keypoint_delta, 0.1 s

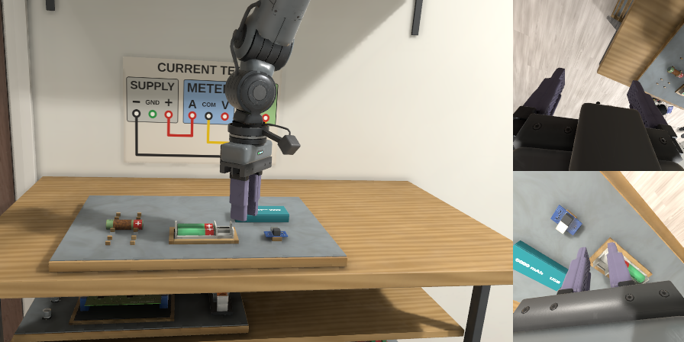R -6 267 792, 0 100 0, -49 0 -87, 28. L -521 65 735, 0 100 0, 91 0 41, 94. Base. Camera 1145, 1 24 97, 100 -6 0

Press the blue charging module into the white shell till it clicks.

R535501504483500506518500494 L500500500 B500500500
